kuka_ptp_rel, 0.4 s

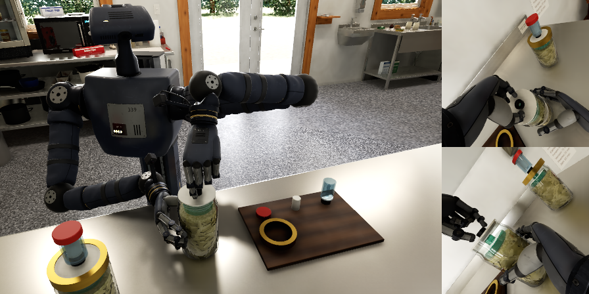R joints 41 -4 -83 101 -37 -58 161, 429 282 89, 26 97 0, 97 -26 0, 96, tips 15 -12 123, 21 106 124, 4 106 125, -12 107 122, -28 103 103. L joints -37 104 62 131 84 -80 57, 433 295 190, 0 0 -100, -100 -5 0, 21, tips 15 -22 124, 15 -72 125, 6 -43 74, -10 -40 66, -21 -39 60. Torso joints 648. Camera 937 420 568, -87 -12 -48, -13 99 -2

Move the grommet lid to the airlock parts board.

R: PTP_REL {A1 0.01, A2 -0.03, A3 0.01, A4 -0.07, A5 0.02, A6 0.03, A7 0.01}
L: PTP_REL {A1 -0.34, A2 -0.32, A3 -0.52, A4 0.34, A5 -0.74, A6 0.48, A7 0.16}
L: GRIP(12.9)
L: SET_thumb({thumb_x 0.1, thumb_y -2.2, thumb_z 0.0})
L: SET_index({index_x 0.1, index_y 3.0, index_z 0.0})
